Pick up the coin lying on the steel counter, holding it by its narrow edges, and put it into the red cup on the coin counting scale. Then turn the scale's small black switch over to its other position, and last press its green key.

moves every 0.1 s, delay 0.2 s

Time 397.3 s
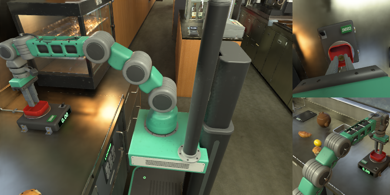C534 R366633428500600500488500401024e458559417

R501509499
R501513499
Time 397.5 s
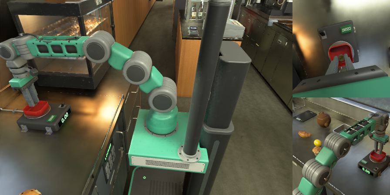C534 R366633427500600500488500401024e458558416

R501515499
R501515500
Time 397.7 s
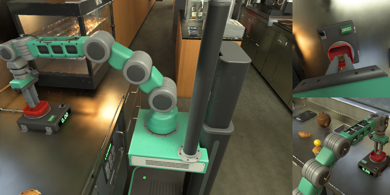C534 R366635427500600500488500401024e458559416

R500512500
R500509500
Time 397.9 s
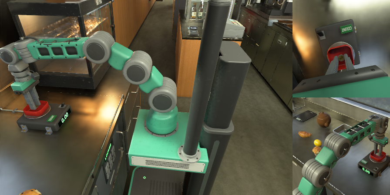C534 R366639427500600500488500401024e458559416

R500506500500500500510
R500503500500500500509
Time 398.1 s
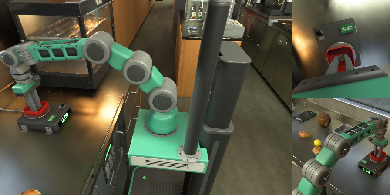C534 R366641427500600500488500401024e458560416

hold
hold
